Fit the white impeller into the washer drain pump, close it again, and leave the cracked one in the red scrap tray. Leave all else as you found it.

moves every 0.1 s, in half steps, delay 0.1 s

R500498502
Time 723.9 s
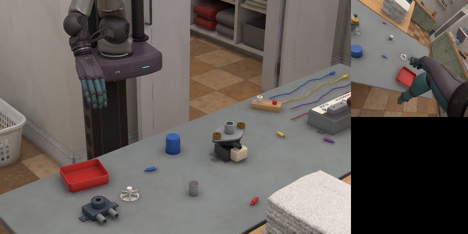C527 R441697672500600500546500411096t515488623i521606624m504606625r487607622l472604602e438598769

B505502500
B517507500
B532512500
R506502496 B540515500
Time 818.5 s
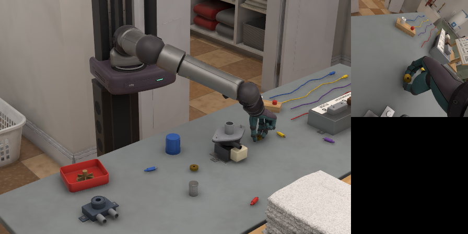C527 R577750705500600500563500578023t515526625i524565626m506565625r490541566l479539559e483669704

Rt501510497i499496498m500496498r500500499l500500499
Rt502522493i498492497m500492496r500500497l500500497
R496490502t503531489i498488496m499489494l501500497
R496474502500498500500t503528490r500500497
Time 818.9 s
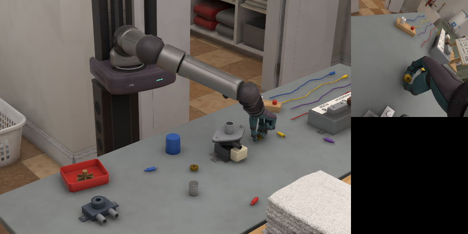C527 R577749705500600500563500578020t515529624i523564625m506563625r490541564l478539557e483668704

R496448500500496500500i498486495m499487494r500500497l501501498
R496420498500494500500i498485495l501501498
R492396494500492500500r500500497l500500498
R484382488500492500500l500500498
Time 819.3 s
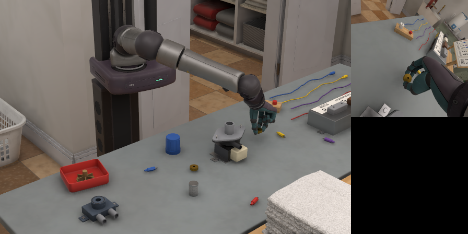C527 R577741705500600500561500579019t515529624i524564625m505563625r490541561l479540555e482665705

R471386477500490500500r500501497l500500498
R455402461500490500500
R441430448500488500500r500501498l500501498
R426460436500490500500
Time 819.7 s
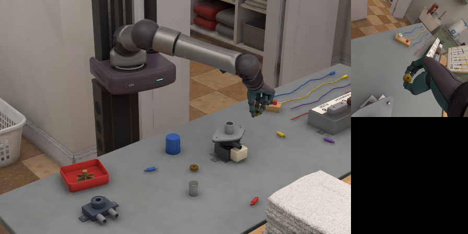C527 R571721699500600500556500583019t515529624i524563625m505563625r490541558l479540552e478655707

R428486438500492500500r499501498
R441502449500494500500
R461506469
R480504485
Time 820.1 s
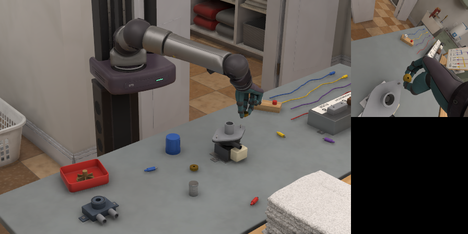C527 R561720690500600500552500585019t515529624i524563625m505563625r490542556l478541551e472656706

hold
R496500500
hold
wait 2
R498506500
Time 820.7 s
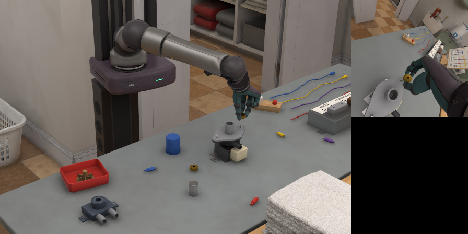C527 R560720689500600500552500585019t515529624i524563625m505563625r490542556l478541551e472656706

R498514500500498500500
R496520500
R496522500
R496518500
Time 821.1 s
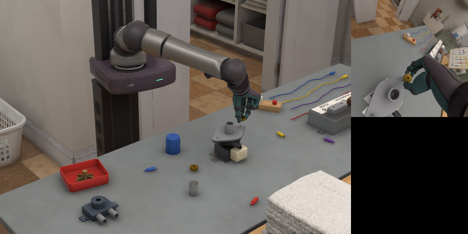C527 R560723689500600500551500586019t515529624i524563625m505563625r490542556l478541551e472658705

R498516500
R498512502e500516494
R498510502
R498506502
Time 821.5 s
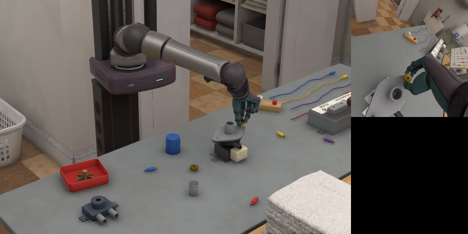C527 R560726689500600500551500586019t515529624i524563625m505563625r490542556l478541551e472660704

R498506500t502526491i497485495r500501499l500501500
hold
hold
hold
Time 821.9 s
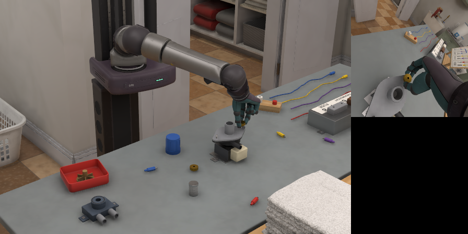C527 R560727689500600500551500586019t514529624i524563625m505563625r490543556l478542551e472660704

hold
R498502502500516500500
R498504502500538500500
R496504502500574498500
R496500502500606498500
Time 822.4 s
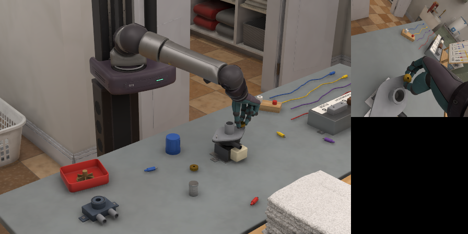C527 R560728689499600500562501579019t514529624i524563625m505563625r490543556l478542551e470659704

R496500502500628498500
R496500502500632500500t503520493i498489496m500491496
R496498502500610498500t501507498i499496499m500497499
R500496500500580498500t501499500i500501500m500501500
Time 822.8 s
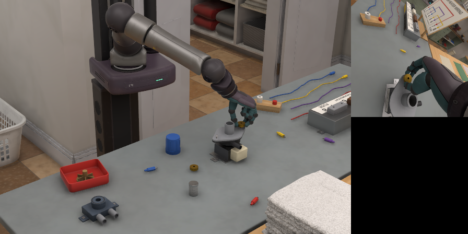C527 R560728689499600500598501519019t513529624i524563625m505563625r490543556l478542551e459643711

R512498500500544498500t501497500i500503500m500503500
R526500499t501495500i500505500m500504500
R528502507t502493500i500509500m500508500r500498504l501498503
R526500515t503497500i500507500r500499504l500499503
